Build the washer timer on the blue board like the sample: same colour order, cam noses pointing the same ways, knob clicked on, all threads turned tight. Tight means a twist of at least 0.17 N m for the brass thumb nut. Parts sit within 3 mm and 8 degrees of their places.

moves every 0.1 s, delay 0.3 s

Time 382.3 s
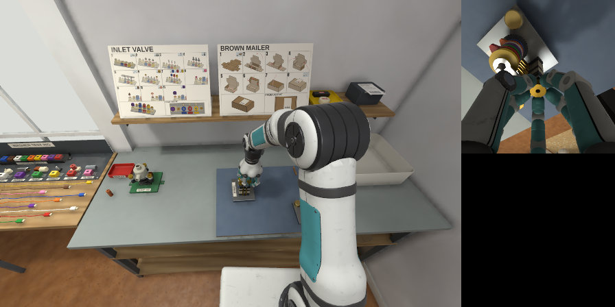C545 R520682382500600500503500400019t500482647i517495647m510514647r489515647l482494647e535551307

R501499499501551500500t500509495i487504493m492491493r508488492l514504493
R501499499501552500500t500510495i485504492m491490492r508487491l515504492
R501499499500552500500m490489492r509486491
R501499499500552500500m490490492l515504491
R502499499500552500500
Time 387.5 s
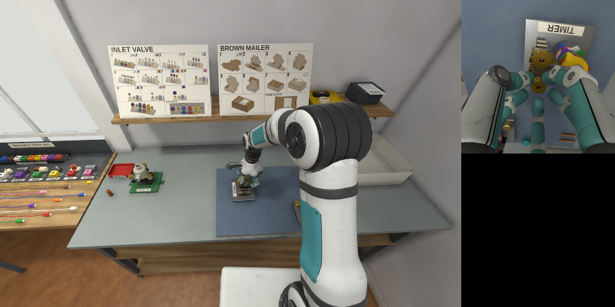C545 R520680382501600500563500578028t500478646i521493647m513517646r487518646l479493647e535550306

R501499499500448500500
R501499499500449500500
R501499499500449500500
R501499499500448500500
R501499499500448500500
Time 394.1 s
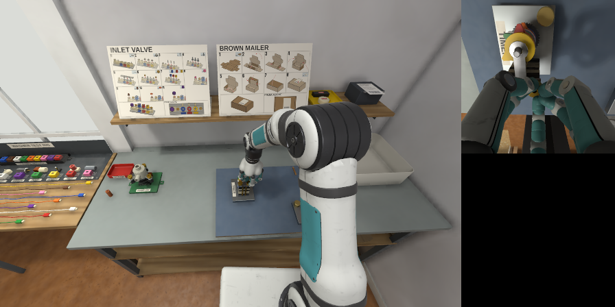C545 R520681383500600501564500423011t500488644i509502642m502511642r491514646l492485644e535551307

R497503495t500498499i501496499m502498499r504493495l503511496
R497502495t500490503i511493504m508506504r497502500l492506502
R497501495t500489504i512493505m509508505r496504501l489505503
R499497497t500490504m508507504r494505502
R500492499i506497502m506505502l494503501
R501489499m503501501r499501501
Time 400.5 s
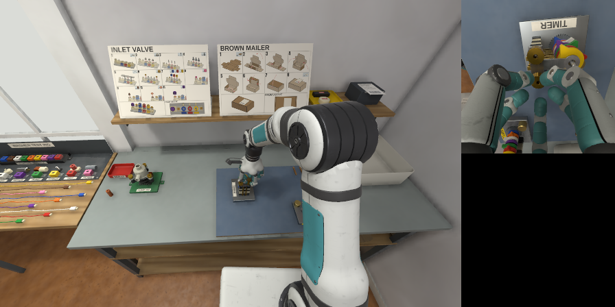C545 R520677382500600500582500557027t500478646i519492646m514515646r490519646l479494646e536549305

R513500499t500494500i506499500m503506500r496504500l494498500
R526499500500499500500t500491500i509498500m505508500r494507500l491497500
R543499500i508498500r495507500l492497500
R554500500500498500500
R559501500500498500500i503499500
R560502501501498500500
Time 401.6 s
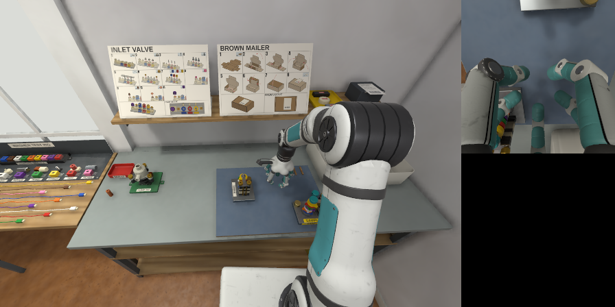C545 R559679383499600500579501561047t500469646i531490646m518525646r481526646l469490646e552550307

R558513501
R556518501500498500500
R553523500500497500500
R545530500
R536535500501499499500
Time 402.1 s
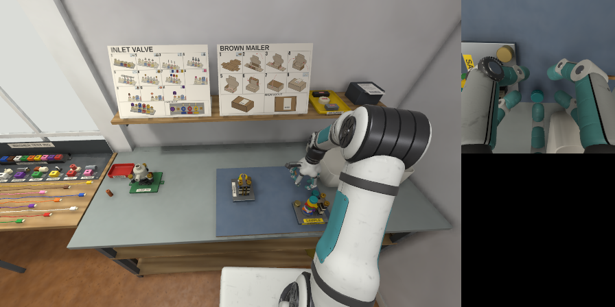C545 R590685384500600500576501565047t500469646i531490646m518525646r481526646l469490646e566557312

R521532500501499499500
R509523499
R502512499
hold
hold
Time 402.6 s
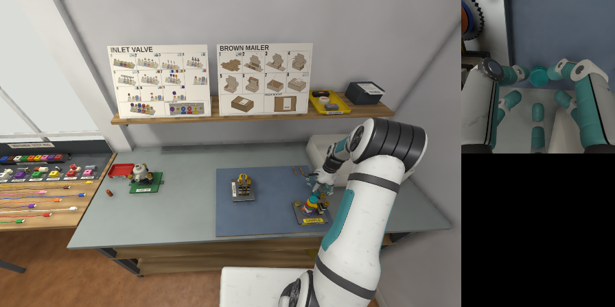C545 R608701384499600500574501567047t500469646i531490646m518525646r481526646l469490646e575567319

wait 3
R499499499
hold
R499499499
hold
hold
R500506500
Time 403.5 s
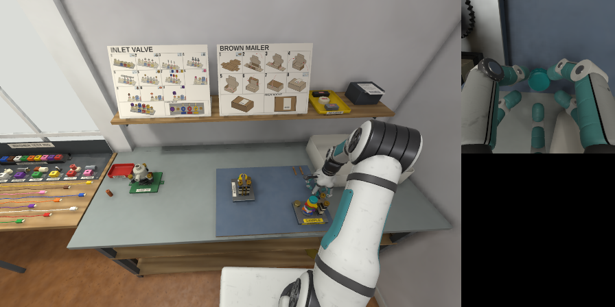C545 R609704384500600500574500567047t500469646i531490646m518525646r481526646l469490646e576569320

R501514501
R501516501
R500512500
R500506499
hold
R500499499
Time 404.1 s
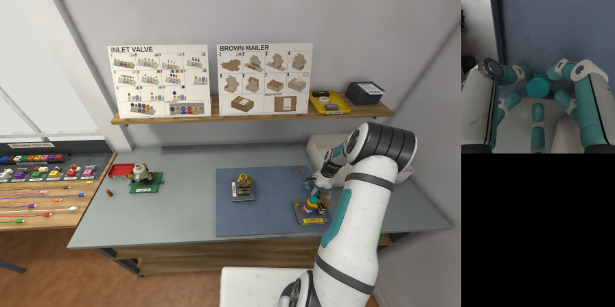C545 R609709385500600500574500567047t500469646i531490646m518525646r481526646l469490646e577573322

hold
Ri499500500m499499500r501499500l501500500
Rt500504500i496501500m497497500r503497500l504501500
hold
Ri496501500m498496500r502496500l504501500
Rt500504500i495501500m498496500r502496500l504501500
Ri496501500m498496500r502496500l504501500
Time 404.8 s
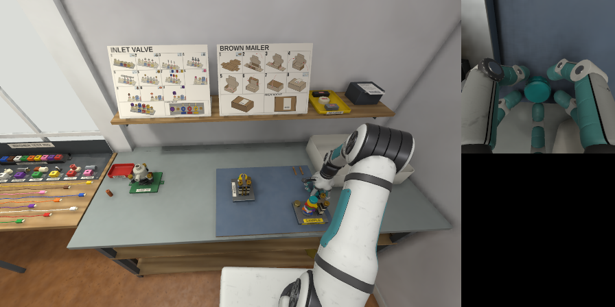C545 R609711385500600500574500567045t500469646i530490646m518525646r482525646l470490646e577573323

Rt500504500i495502500m497496500r503496500l504501500
Rt500504500i495502500m497496500r503496500l504502500
Rt500499500i495502500m500501500r503496500l500501500
Rt500502499i496501498m498497498r502497498l504501498
Rt500508496i489504494m493490494r507491494l512503494
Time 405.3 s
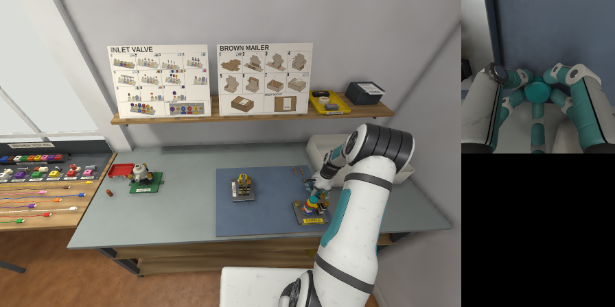C545 R609710385500600500574500567033t500475646i524492647m514520647r485520646l476492647e577573323

Rt500513494i482506489m488484490r511485490l519506490
R500498499t500514493i479507488m487483489r512483489l521507489
R500493499r512484489
R500487499i480506489
R499478499
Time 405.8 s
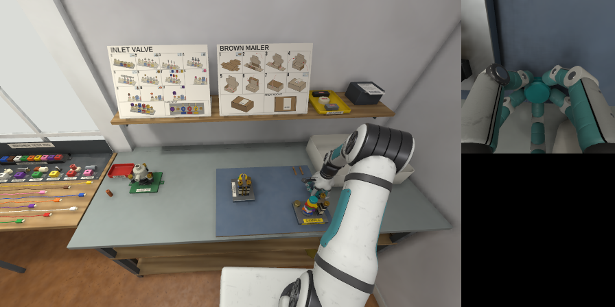C545 R609710385500600500574500567028t500477646i521494646m513518646r487518646l477492646e577573323

R497470499i481505489l520508489
R490458500500502500500
R481451501499504500500
R468452503499504500500
R457459504500505500500
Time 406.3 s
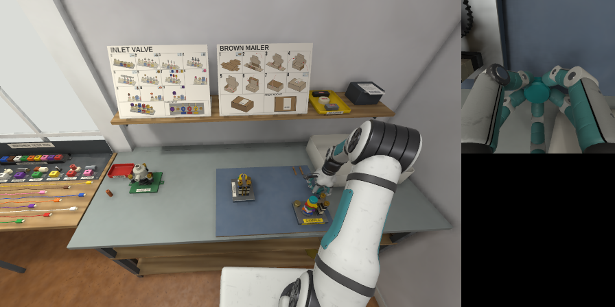C545 R608700385500600500574500567028t500477646i521494646m513517646r487517646l477493646e574565317

R449469504500506500500
R445478504500506500500
R442485505500506501500
R441490505500506501500
R441494505500506501500
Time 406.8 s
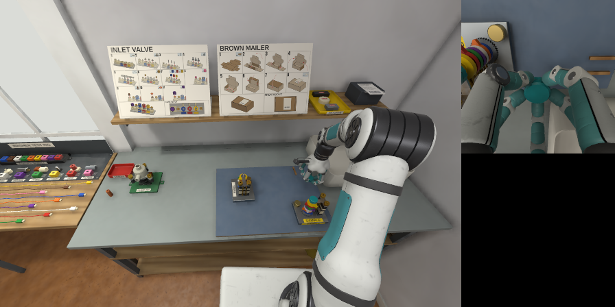C545 R591679387501600500579500561028t500477646i521494646m513517646r487517646l477493646e563555310

R440497504500506500500
R440499505500506500500
R440499505500506501500
R441499505500506501500
R442499504500505501500t500514493i481504490r512485490
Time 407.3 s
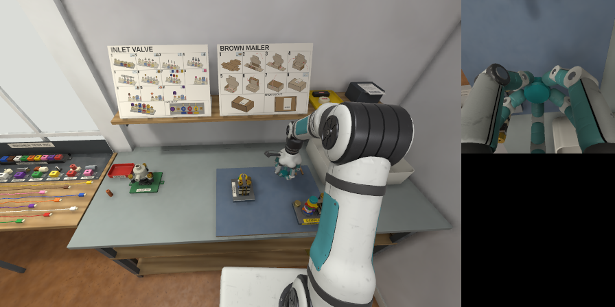C545 R559675390501600500586499551028t500477646i521494646m513517646r487517646l477493646e550551308

R443500504500504501500
R447501504501504501500
R460504503500503501500
R475504502
R489503500
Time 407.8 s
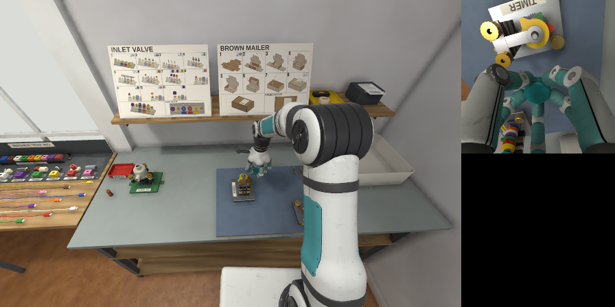C545 R526675393501600499591500542028t500477646i521493646m513517646r487518646l477493646e538553311

R497500499m486485489l521507488
hold
R501499499501500500500
hold
hold
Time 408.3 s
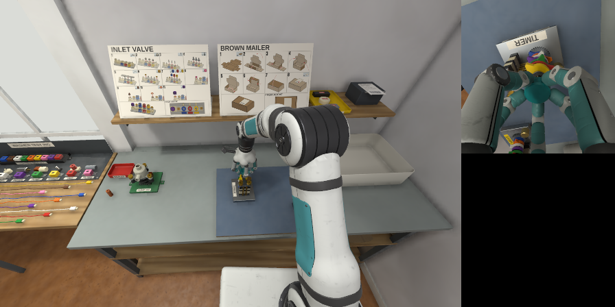C545 R513677394500600499592500540028t500477646i521493646m513517646r487518646l477493646e532556313

hold
hold
R502499499
R503499499
hold
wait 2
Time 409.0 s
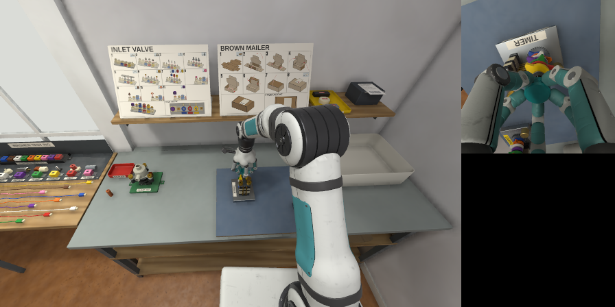C545 R514677394500600500592500540028t500477646i521493646m513517646r487518646l477493646e532555313

R501503500
R501507500500500501500
R501509499
R502507499
R502504499
hold
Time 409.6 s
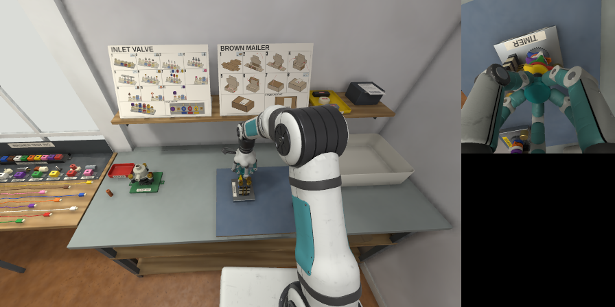C545 R514679394499600500592501540028t500477646i521493646m513517646r487518646l477493646e532556314

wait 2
Rt500522486i470507480m480476479r518476480l531510478
R501499499t500531478i460511467m474467466r524467467l541513465
R501502499t500531477i459511465m473467464r524466466l542514463
R501504499
R501506499i460510466r525466466
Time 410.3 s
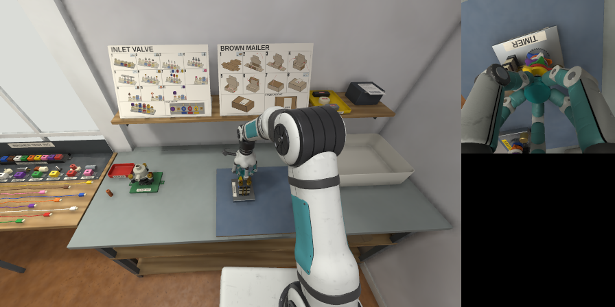C545 R514681394499600500592501540028t500478645i521493646m513517646r487517646l478493646e532557315

R501506499l542513464
R501507498i461509467m475467465r526467466l543509464
R501510498
R501512498
R501514498t500530479i460512465m476466466r526467465l542509466
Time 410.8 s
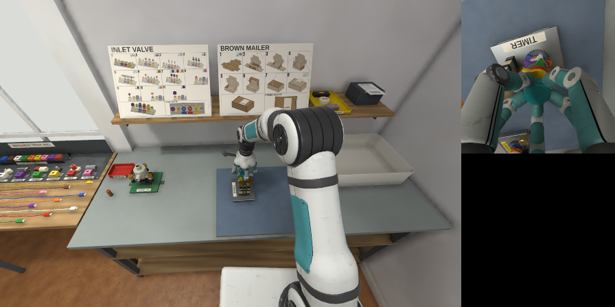C545 R514683395499600500592501540026t500479645i520495645m511517645r486517645l477496645e532558316

hold
hold
R501508498t500526484i465510473m479470473r523471473l537508473
R501504498t500520489i472508481m483476481r519477481l530506481
R501499498t500515493i479505488m487482488r515483488l523504488
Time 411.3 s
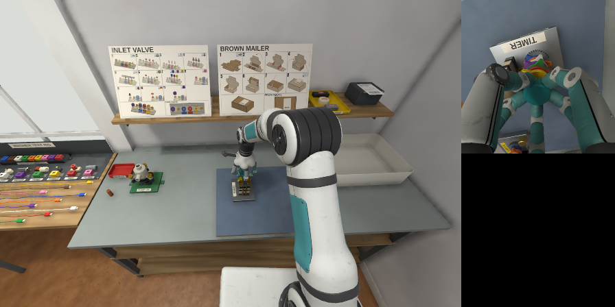C545 R514683396499600501592500540026t500478644i519495645m512516644r486516645l478496645e532558317

R501496498t500509496i486503493m492489493r510489493l515502493
R501496498t500507497i489503495m494491495r508492495l512501495
R501496498t500506498i492502496m495493497r506494496l510501496
Rt500505498i493502497m496494497r505495497l508501497
Rt500504498i494502497m497495497r504496497l507500497
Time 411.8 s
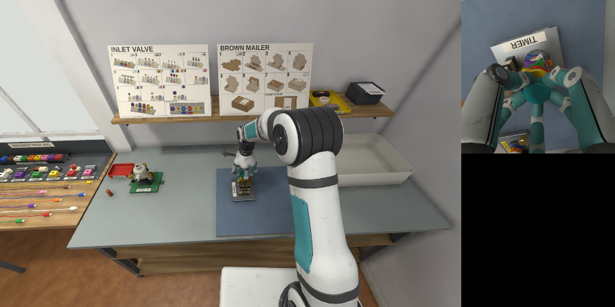C545 R514682395499600500592501540028t500477646i520494646m512517645r486517646l477495646e532558315

Rt500503499i496501498m498496498r503497498l505500498
Rt500501499i498500499m499499499r501499499l502500499
R501496498t500499500i499500500m499500500r500499500l500500499
Ri500500499m500501500r499500500l499500500
R501496499t500499500i500500499r499500500
R501497499i501500499m500500499r499501499l499499500
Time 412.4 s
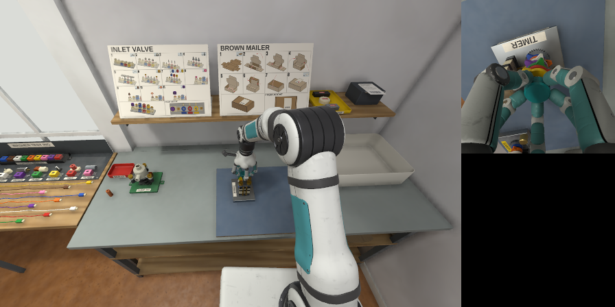C545 R514682394499600500592501540032t500475646i523494647m514519646r485518646l476494646e532557315

R501496499t500497500i503499500m502502499r498502499l497499500
R503488498t500494500i508497500m505506500r496506500l494497500
R507479497500500499500t500490500i510496500m507509500r495509500l491496500
R518472494t500489501i511496501m507510501r494510501l490495501
R529470491t500493500
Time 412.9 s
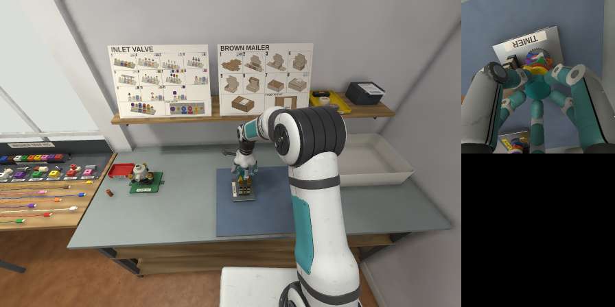C545 R514680394499600500592501540036t500473646i525493646m515520646r484520646l474494646e532557314

R537472488i504498500l496498500
R540475487r499502500
R541478486
R542480486
R542481486
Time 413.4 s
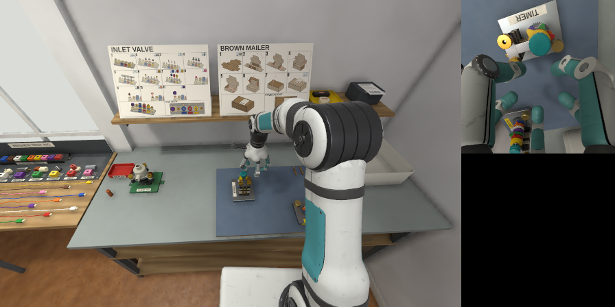C545 R527666390500600500592500540060t500462646i536489647m522531647r478530647l464489647e538550306

R543481486
R542482486
R540484487
R532488489
R522491492
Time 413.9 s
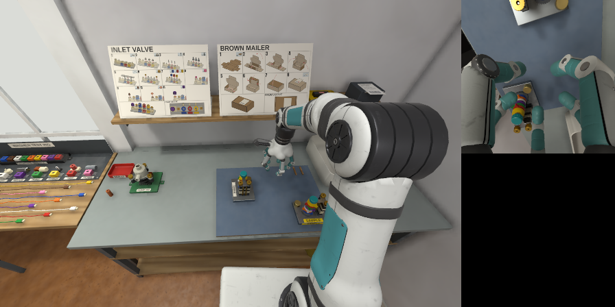C545 R549656384500600500592500540060t500462646i536488646m522531647r477531647l463489646e545544295

R511495496
R504498498
hold
hold
hold
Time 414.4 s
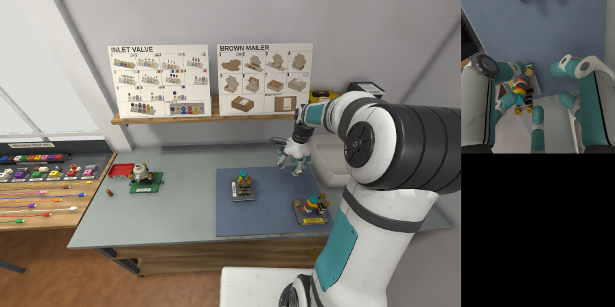C545 R561651380500600500592500540060t500462646i536488646m522531647r477531647l463489646e549542290

hold
hold
R500500499
hold
hold
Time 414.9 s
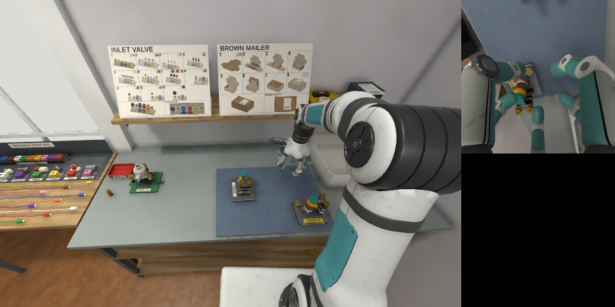C545 R561651380500600500592500540060t500462646i536488646m522531647r477531647l463489646e549542290

hold
hold
hold
hold
hold
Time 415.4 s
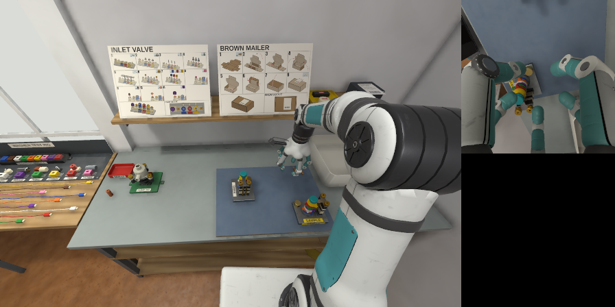C545 R561651380500600500592500540060t500462646i536488646m522531647r477531647l463489646e549542290

done
